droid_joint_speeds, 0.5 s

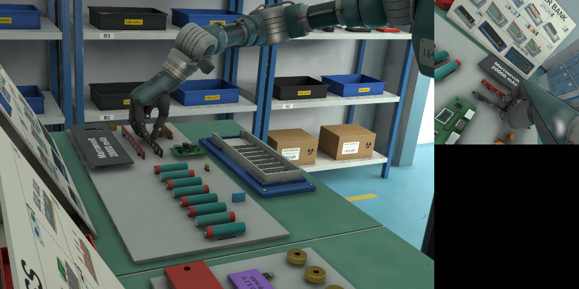R joints 59 54 -66 91 49 -58 41, 635 -258 30, 1 1 -100, 100 -1 1, 2, tips 15 37 124, 24 54 126, 6 53 126, -10 40 66, -22 39 60. Torso joints 665. Base. Camera 987 770 419, -42 -84 -35, -90 42 7

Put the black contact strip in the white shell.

[0.06, 0.03, 0.04, 0.07, 0.05, -0.10, -0.01, 1.00, 0.002, 0.019, -0.007, -0.001, -0.003, -0.003, -0.002, -0.006, -0.003, 0.000, 0.000, -0.007, 0.002, 0.000, -0.006, 0.000, 0.000, 0.000, 0.000]
